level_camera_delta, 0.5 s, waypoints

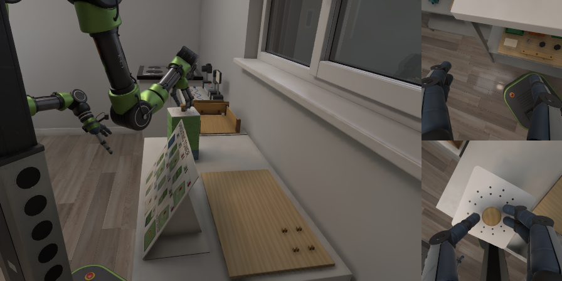R -108 375 1207, 15 97 17, 76 0 -65, 38, tips 0 -28 145, 12 26 147, -12 26 147. L -457 566 1185, 42 84 34, 36 19 -91, 126, tips 0 75 145, 12 -74 147, -12 -74 147. Base. Camera 1513, 2 41 91, 100 -5 0

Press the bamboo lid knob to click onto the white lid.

R496478508501500501502i500501500m500502500 L500500500 B500500500
